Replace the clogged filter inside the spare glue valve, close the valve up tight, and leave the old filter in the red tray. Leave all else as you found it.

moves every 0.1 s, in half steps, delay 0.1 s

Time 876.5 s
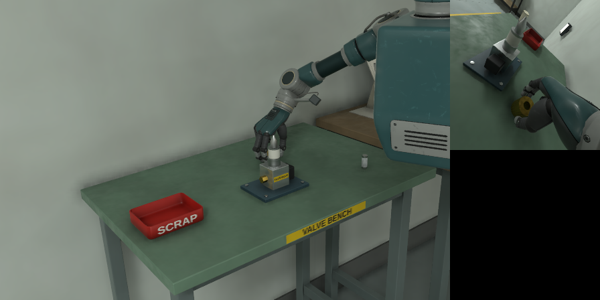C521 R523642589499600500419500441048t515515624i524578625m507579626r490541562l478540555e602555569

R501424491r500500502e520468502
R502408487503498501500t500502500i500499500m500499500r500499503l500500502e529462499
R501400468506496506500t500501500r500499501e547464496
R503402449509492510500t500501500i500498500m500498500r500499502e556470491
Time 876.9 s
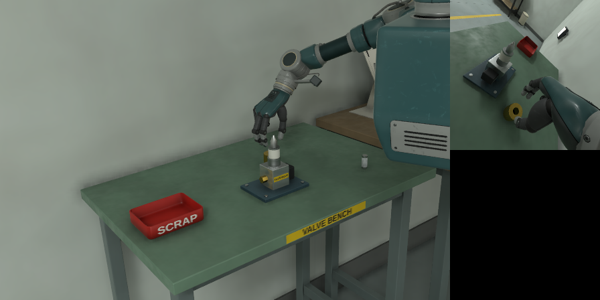C521 R522623586497600503420499440048t515516624i524579625m507579626r490541565l478539559e610546569

R502414426515488514500t500505500i499498500m500497500r500499500e561478487
R501432410518484517500t500501500i500499500m500499500r500500501
R499450398521484519500
R498464394523484520500
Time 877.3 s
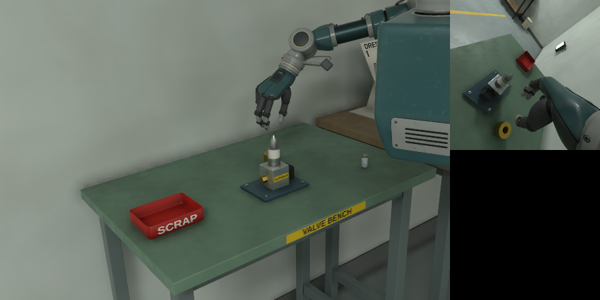C521 R522609571486598513426498433044t515518624i524577625m507577626r490540566l478539559e621543567

R498482402521484519500
R500494420517486514500
R501504449511492509500
R500506475
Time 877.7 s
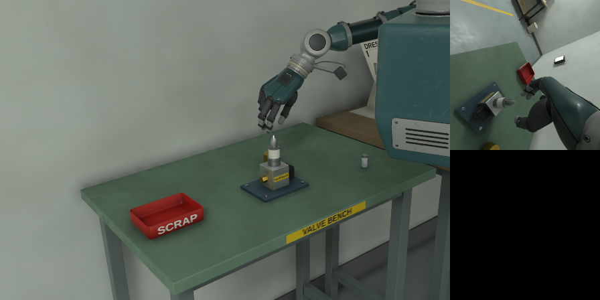C521 R521606554473593525433500425045t515517624i524577625m507577626r490541566l478539559e628544564

R501506489501498502500
R501504496
R501504496
hold
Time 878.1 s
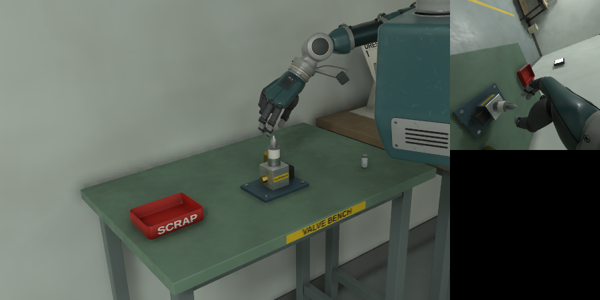C521 R521607552471592525434500425045t515517624i524577625m507577626r490541566l478539559e628544564

hold
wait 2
R503518497
R504538499
R504550499
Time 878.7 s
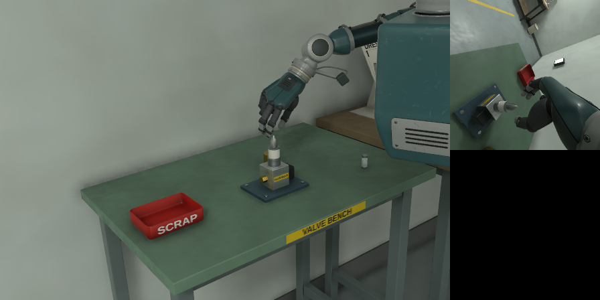C521 R521609552471592525434500425045t515517624i524577625m507577626r490541566l478539559e628545564

R501550497
R501542496
R501530496t500502500i500498500m500498500
R501522496t500504500r500500499
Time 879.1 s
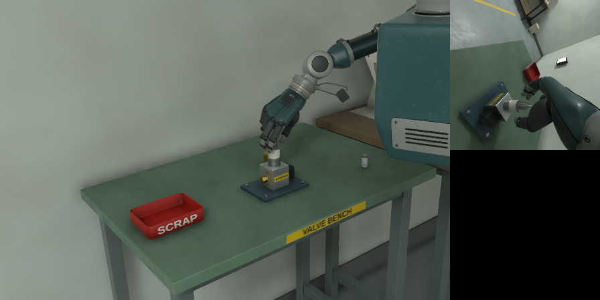C521 R522619552471592525434500425045t515517624i524577625m507577626r490541566l478539559e626546565

R501514496t500502500m500498500r500499500
R501506496t500504499i499498499m500497499
Rt500499500i500499500m500499500
R501500496
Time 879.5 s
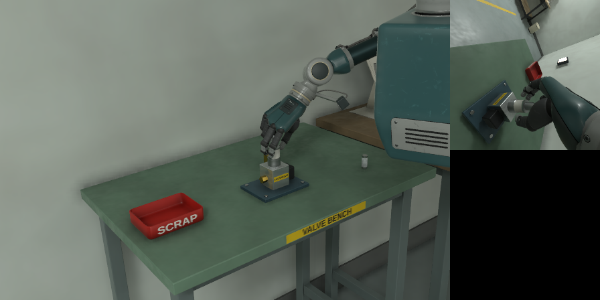C521 R522622552471592525434500425038t515521624i524574625m507574625r490540566l478539559e625547565

Rt500504500i500496500m500495500r500501500
Rt500511500i500490500m500489500
Rt500511500i500489500m500489500
Rt500501500i499500500m500499500
Rt501503498i499502499m500499498r500500498l501500499
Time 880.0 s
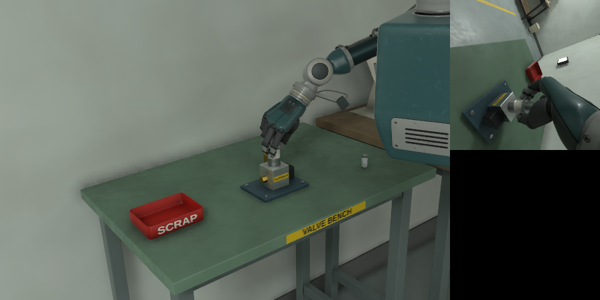C521 R522622552471592525434500425024t515527625i524565625m507567626r490540566l478539559e625547565

Rt501507497i499500499m499498497r500500497l501500497
R501492497
R501478497t500505499i500497500m500495499r500500497l501500497
R499468496t500506499m500494499r500500497
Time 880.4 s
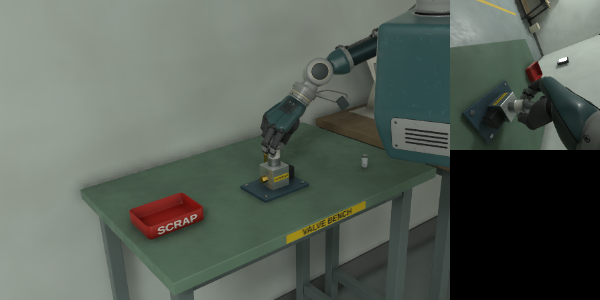C521 R522622552471592525434500425024t516529623i523567625m506568624r490540563l479539557e625547565

R499468496i500497499l500500498
R501474496t500507499r500500497l500500498
R501480497t500509498i500496499l500500498
R501488497t500510497m500495498r500501497l500501498
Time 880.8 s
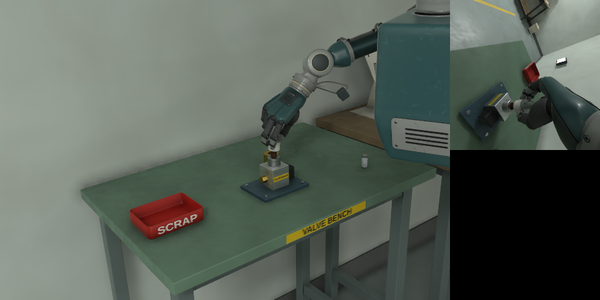C521 R522616552471592525434500425023t516528624i523566624m506567625r490540560l479540554e627546565

R499494496t500511497i499495499m500494498l500501498
Rt500511497i499494499m500493498
Rr499501499l500501499
hold
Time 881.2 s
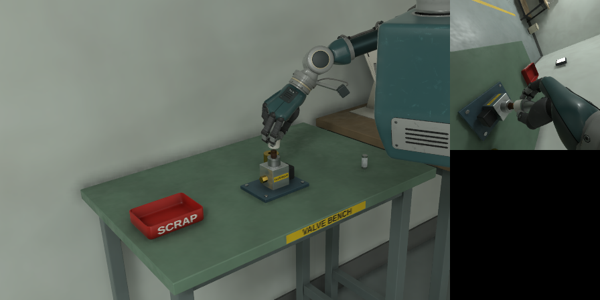C521 R522615552471592525434500425023t515529623i523566625m506567625r490541557l479541552e627546565

R487496506499500498500
R461494523496500495500r500501499
R433500540494498494500
R414512552493496492500
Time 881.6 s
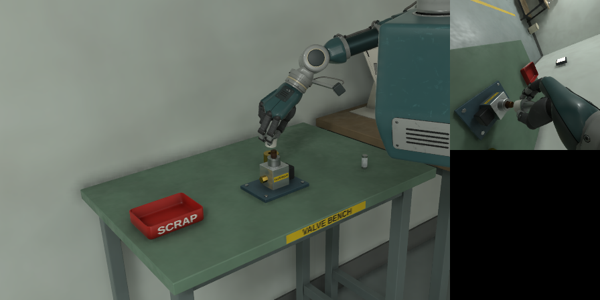C521 R518614554472593524434500425022t515529623i524566625m506566625r490542557l478541551e623546566

R408524554493496492500
R411538551494496494500e384502511
R424558545494498495500e394514502
R437576539497500497500e404538495
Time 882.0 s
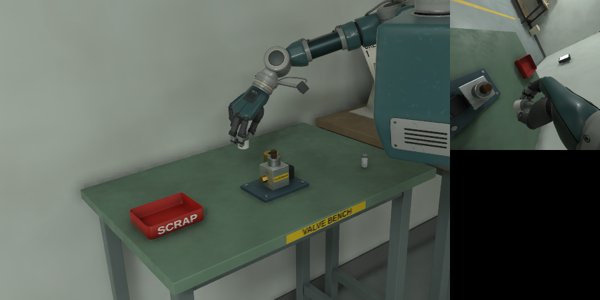C521 R500621566478596517437499423022t515529623i524566625m506566625r490542556l478541551e600547570

R462588525497498497500
R483578512
R498564501
R501542497
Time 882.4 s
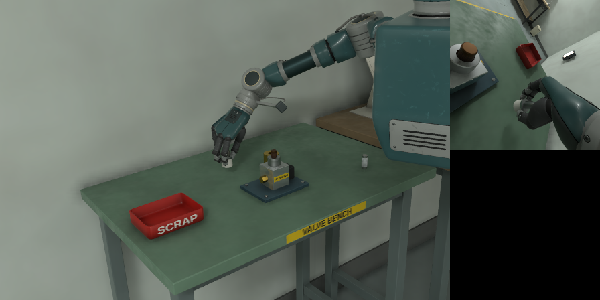C521 R490637572480597514438499422022t515529623i524566625m506566625r490542556l478541551e584556568

R501524497
R499512498
R501508496
hold
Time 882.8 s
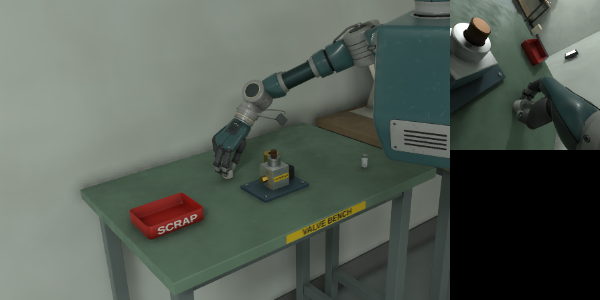C521 R490644572480597515437499422022t515529623i524566625m506566625r490542556l478541551e583561567

hold
hold
Rt499511497i499494498m500494498r500501499
Rt499508499i499495499m500496499
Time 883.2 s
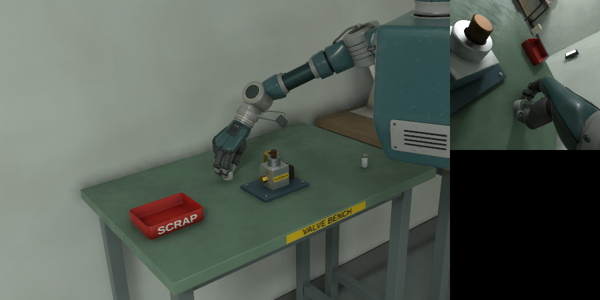C521 R490645572480597515437499422022t515529623i524566625m506566625r490542556l478541551e583561567

Rt500503500i500498500m500498500r499500500
Rt501500500i500501500m500501500r500499500
Rt501499500i500502500
R501498497t501499500i500503500m500502500
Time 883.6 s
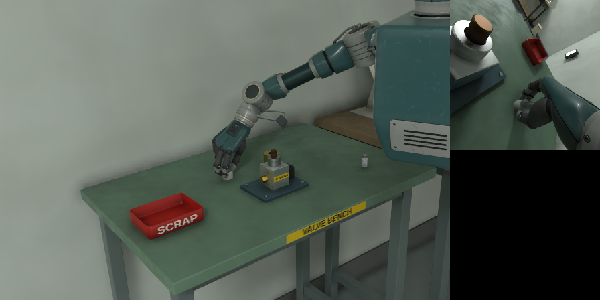C521 R490645572480597515437499422025t515527624i524567625m506568626r490542556l478541551e583561567

Rt500498500i500503500m500502500
Rt500496500i500504500m500504500
Rm500504500r500500502l500499501
Rt500497500i500503500r500500504l501498503
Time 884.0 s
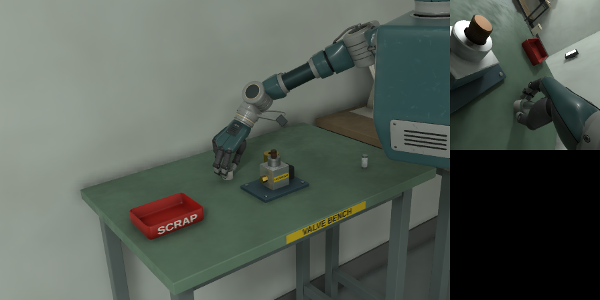C521 R490645572480597515437499422033t515523624i524571625m506572626r490542556l478541551e583561567

Rt500498500r500499503l501498505
R501494497t500497500i500502500m500501500r500499506
R501470497t500496500i500503500m500502500e503480503
R501442497i500502500r500499505l500500502
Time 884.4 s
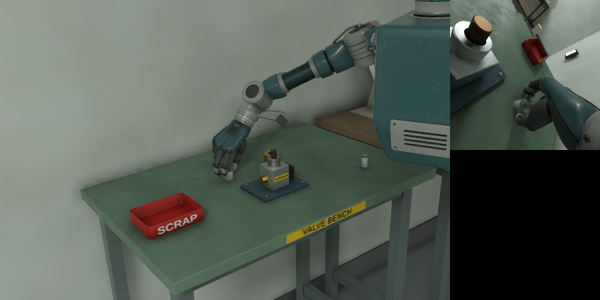C521 R490644572480597515437499422037t515521624i524573625m506573626r490541562l479539556e583561567

R501430496r500500502
R501438496r500500502l500500502
R501462497
Rl500500502
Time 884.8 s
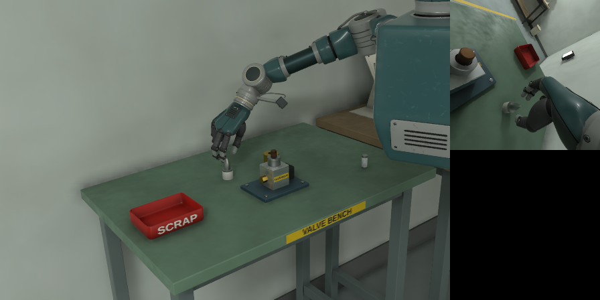C521 R490631572479597515437499422041t515519624i524575625m506575626r490540565l478539558e586553569

hold
hold
hold
Rt500497501i499505501m500496498
Rt500487502i497515502m499482487
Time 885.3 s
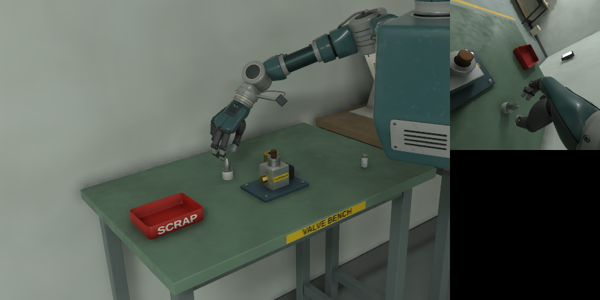C521 R490631572480597515437499422042t515518624i523576625m506574625r490540566l478539560e586553569

Rt500477501i495521501m499471468
Rt500475498i494523498m500476459
Rt500483497i494515497m501489466
Rm501498485
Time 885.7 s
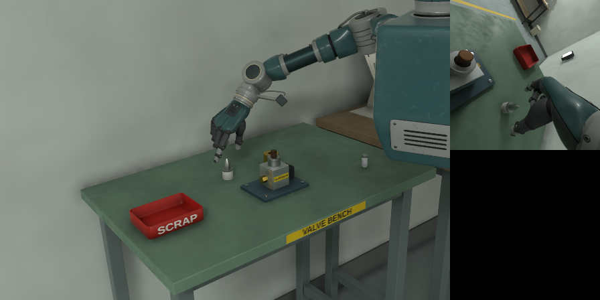C521 R490631572480597515437499422064t515493625i518601625m505544587r490540566l478539560e586553569

Ri498503499m501499494
Rm500500496
R503494495t500502500i500499500
R510472491t500504501i500494502m500500498l501500499
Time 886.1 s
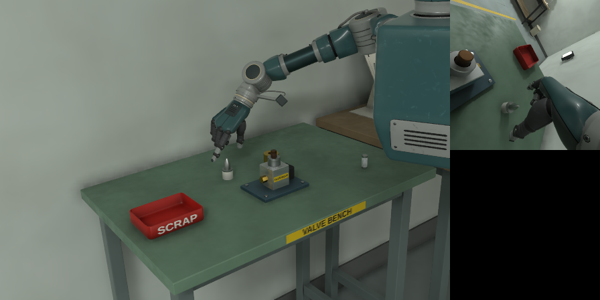C521 R490630572480597515437499422070t515489623i515605624m506544574r490540566l478539560e586553569

R520450485503502503500t500504501i500496501l501500500e535468506
R543442472506502506500e567458506
R566446456509504510500t500504500i500498500
R581460445512504511500t500504501i500501500
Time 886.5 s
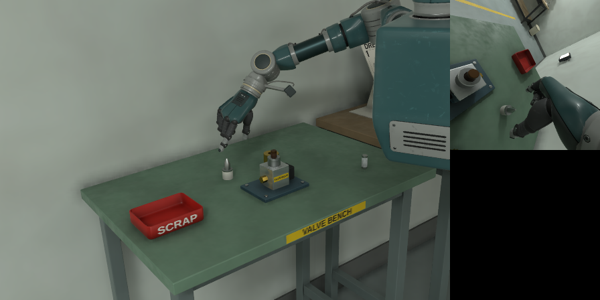C521 R496621568477595518436499423063t515493624i515597626m506544574r490540566l479539560e594547570

R586476441512504513500t500508502i500497501m500500498r500500498l500500498
R584486442512502513500t500503500i500501499m500500501r500499500l500501500
R581492443512502513500t500502499i500501499m500500501r500500501l500500501
R561500455509502510500i500501499r500500501l500500501
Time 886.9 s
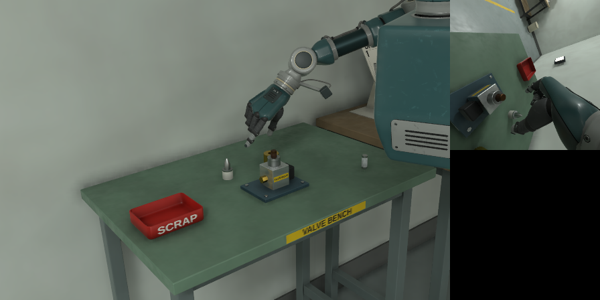C521 R516616556467590529434500425055t515499625i515596626m506544574r490540566l479539559e623545566

R540504468504502507500t500502499i500498499
R520508483t500505500i500496500
R508508491502500499500t500506500i500496500
Rt500506500i500495500
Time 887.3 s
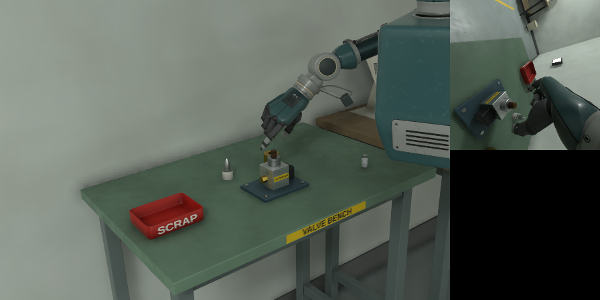C521 R522617552464588532434500425050t515503624i515593626m506544574r490540566l479539560e629546564

R501504496
Rt500502500i500496500
Rt500503500i500496500
Ri500496500
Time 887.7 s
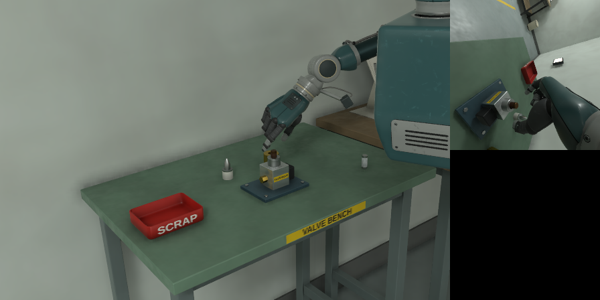C521 R522617552465588532434500425044t515507624i515588626m506544574r490540566l479539560e629546564

Rt500505500i500497500m500500499
Rt500501500i500499500m499500500
Rt500501500i500499500m499500500
Rt500505500i500494500m500500499r500500499l500500499
Rt500501500i500498500m501500500r499500500l501500500
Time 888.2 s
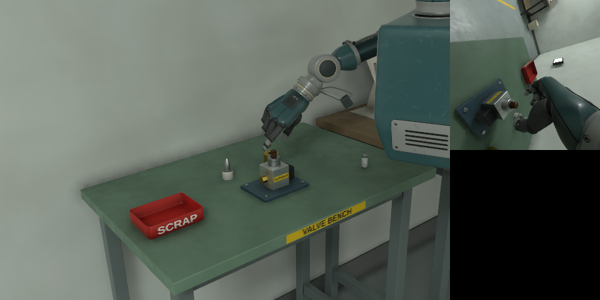C521 R522617552465588532434500425037t515512624i515583626m505544574r490540566l479539559e629546564

Rt500503500i500497500r499500500
Rt500499500i499500500r500500501
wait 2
R499516496t500503500i500498500
R499532496t500504500i501496500r500500499
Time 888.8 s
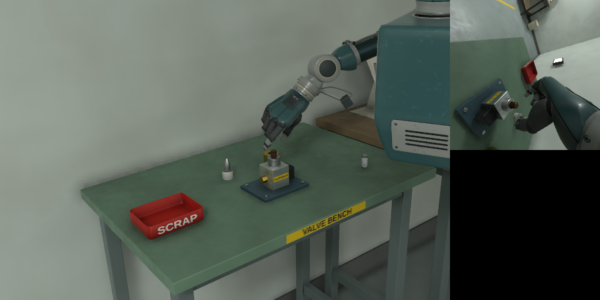C521 R522618552465588532434500425035t515512624i514581626m506544574r490540567l479539560e629546564

R499532496499500503500t500502500i501498500
R500522494t500501500i500498500
R501510496500500500500t500505499i500494499m500500499l500500499e495498504
Rt500501500i500498500m500500501l499500500e495494504
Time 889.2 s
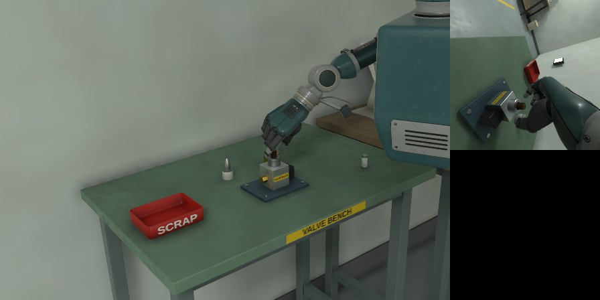C521 R521624552464588531434499425030t515516624i515577626m506544574r490540566l479539560e627547565

R499498496t500502500i500498500m500500501
R501500496t500506500i500494500m500500499r500501499l500500499
Rt500504500i500495500m499500500r500500501l501500500
Rt500504500i500495500r500500501
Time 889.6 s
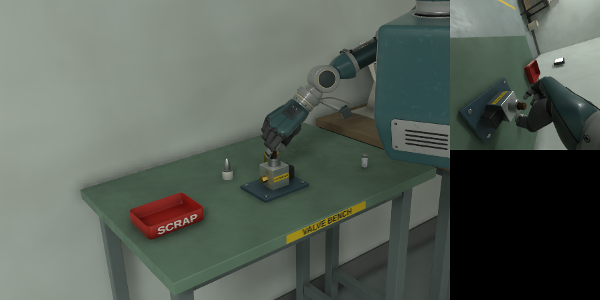C521 R521624552464588531434500425020t515521624i515570625m506543573r490540565l479539559e626546565

Rt500503500i500495500m500500501
Ri500495500
Rt500503500i500495500
Rt500503500i500495500
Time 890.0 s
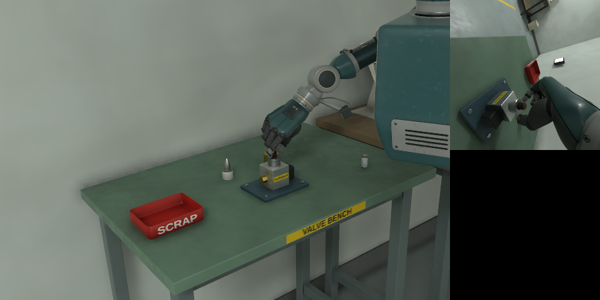C521 R521624552464588531434500425015t515524624i515565626m506543574r490540566l479539559e626546565

Rt500503500i500495500
Rt500504500i501495500
Rt500504500i501494500
Rt500504500i500499500
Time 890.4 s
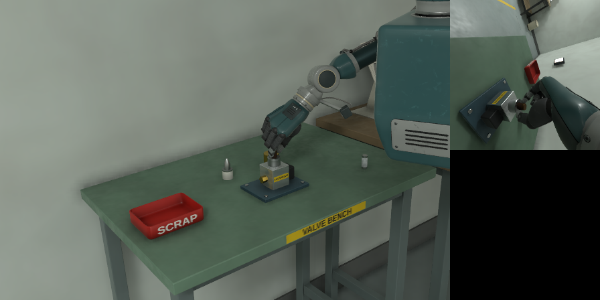C521 R521624552464588531434500425009t515528624i516561626m506543574r490540566l479539559e626546565

Rt500504500
Rt500504500
Rt500504500
Rt499500500i500497499
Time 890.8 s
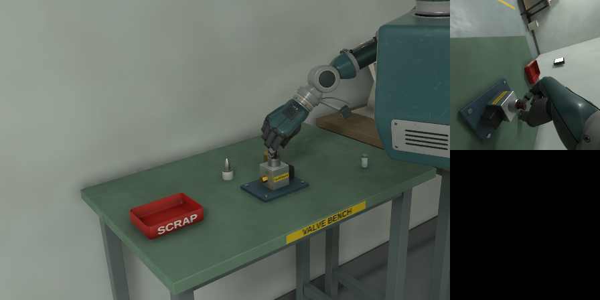C521 R521624552464588531434500425005t515532624i516561626m506544574r490540566l479539559e626546565

Rt500503499i501492498m500500499r500500499l500500499
Rt501508497i502488496m500500497r500500497l500500497
Rt501509497
R501496496t501510497m500500497r500500497l501500497
R501486496i502490497m500500497r500500497l501501498
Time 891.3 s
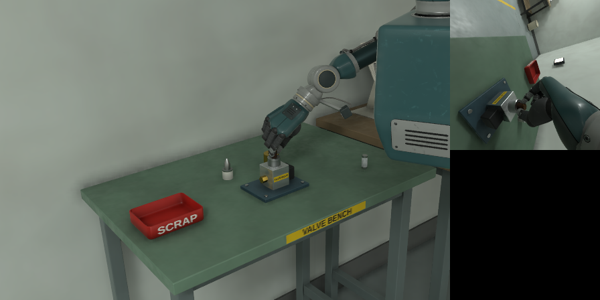C521 R521624552464588531434500425003t515533624i516559625m506544572r490540564l479539557e626546565

R501472496i502489497m500500497r500500497l501501498
R501468496m500500497r500500497l500500498
R501472496t501510497i501489496m500500497r500500497l500500498
R501480496t501511497i501489496m500500497l500500498
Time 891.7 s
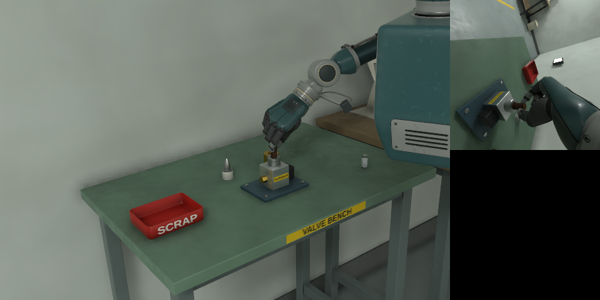C521 R521619552464588531434500425003t515533624i516558626m506544568r490540560l479540554e629546564

R499484498m500500497r500501498l500501498
hold
Rm500500497r500501498l500501499
R501500496
